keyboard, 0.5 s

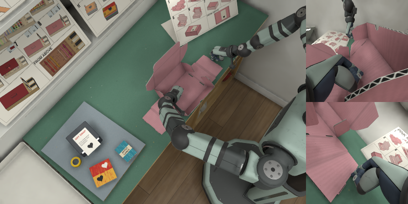R 274 1309 818, -21 98 3, -83 -19 53, 0, tips 17 37 67, 14 40 105, 5 36 63, -8 33 56. L 79 1306 599, 9 98 17, -46 19 -87, 0, tips 18 -37 68, 15 -37 104, 5 -36 62, -8 -34 55. Base. Camera 2119, -4 92 40, 100 4 0

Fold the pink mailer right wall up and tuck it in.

R> d1 f1 w2 k16 q4 j10 index -1 1 0 L> index -1 -1 0
